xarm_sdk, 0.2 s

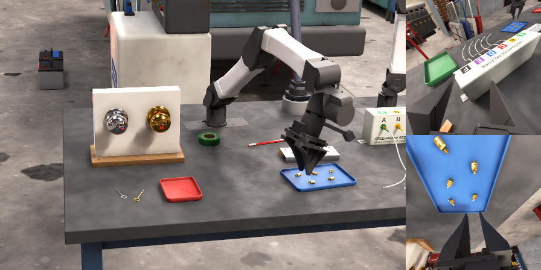R 517 -204 867, 10 -37 -92, 95 30 -1, 25. L 274 364 933, 79 -49 -37, -61 -68 -41, 75. Camera 1931 -910 1603, -88 27 -39, 28 96 3
right.set_servo_cartesian([517.4, -203.6, 867.2, -179.2, 22.4, 107.6])
right.set_gripper_position(278)
left.set_servo_cartesian([273.6, 364.2, 933.3, -132.0, -56.5, -85.1])
left.set_gripper_position(850)

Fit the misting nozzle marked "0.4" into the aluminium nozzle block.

right.set_servo_cartesian([517.3, -201.8, 867.2, -179.1, 23.5, 108.1])
